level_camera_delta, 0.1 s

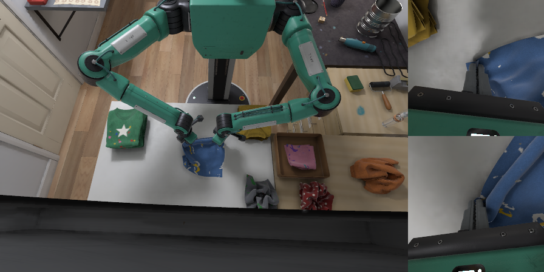R -97 950 355, -1 100 0, 76 1 -65, 2. L 79 951 352, 0 100 1, -59 1 -81, 2. Base. Camera 970, -1 93 37, 100 1 0

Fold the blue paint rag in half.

R499500502500500500515 L500500500500500500498 B500500500
